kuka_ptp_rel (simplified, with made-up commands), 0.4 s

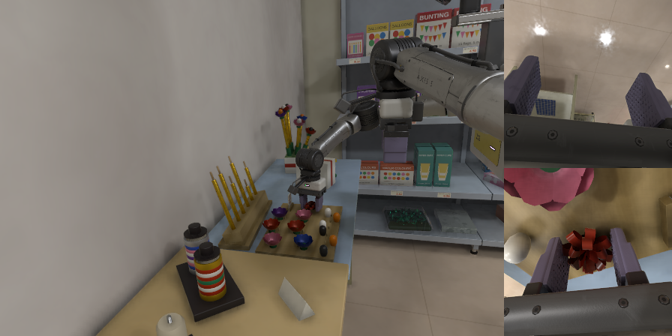R joints 83 14 -105 75 88 -72 -13, 579 -40 33, 0 0 -100, 97 -26 0, 47. L joints 111 73 -83 131 113 -106 61, 342 327 341, 0 0 -100, 0 -100 0, 94. Torso joints 281. Base. Camera 386 1003 525, 35 -89 -30, -94 -33 -9

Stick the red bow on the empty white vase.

R: PTP_REL {A1 1.24, A2 0.32, A3 0.19, A4 0.90, A5 0.84, A6 -0.76, A7 0.26}
R: GRIP(46.0)
